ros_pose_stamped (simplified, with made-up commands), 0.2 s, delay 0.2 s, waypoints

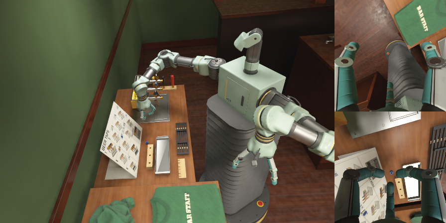R 434 -445 168, -3 -1 -100, -28 96 0, 28, tips 0 -22 133, 20 11 132, -19 11 133. L 334 358 450, 0 0 -100, 84 -54 0, 142, tips 0 82 147, 71 -41 147, -71 -41 147. Base. Camera 849 687 1204, -35 -68 -65, -86 51 -8
right_pose: {position: {x: 0.4344, y: -0.4452, z: 0.1682}, orientation: {x: 0.143, y: -0.990, z: 0.001, w: 0.014}}
right_gripper: {position: 0.0285}
right_thumb: {thumb_x: 0.0000, thumb_y: -0.0223, thumb_z: 0.1326}
right_index: {index_x: 0.0195, index_y: 0.0110, index_z: 0.1322}
right_middle: {middle_x: -0.0190, middle_y: 0.0110, middle_z: 0.1325}
left_pose: {position: {x: 0.3340, y: 0.3581, z: 0.4503}, orientation: {x: -0.878, y: -0.479, z: 0.001, w: 0.001}}
left_gripper: {position: 0.1421}
left_thumb: {thumb_x: 0.0000, thumb_y: 0.0820, thumb_z: 0.1466}
left_index: {index_x: 0.0711, index_y: -0.0410, index_z: 0.1465}
left_middle: {middle_x: -0.0711, middle_y: -0.0410, middle_z: 0.1465}
base: {forward: 0.0000, left: 0.0000, turn_left: 0.000}

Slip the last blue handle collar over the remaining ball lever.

right_pose: {position: {x: 0.4827, y: -0.3848, z: 0.0796}, orientation: {x: 0.117, y: -0.993, z: 0.000, w: 0.014}}
right_gripper: {position: 0.0276}
right_thumb: {thumb_x: 0.0000, thumb_y: -0.0209, thumb_z: 0.1318}
right_index: {index_x: 0.0196, index_y: 0.0110, index_z: 0.1321}
right_middle: {middle_x: -0.0190, middle_y: 0.0110, middle_z: 0.1327}
left_pose: {position: {x: 0.3337, y: 0.3580, z: 0.4504}, orientation: {x: -0.880, y: -0.475, z: 0.001, w: 0.001}}
base: {forward: -0.0001, left: -0.0002, turn_left: 0.000}
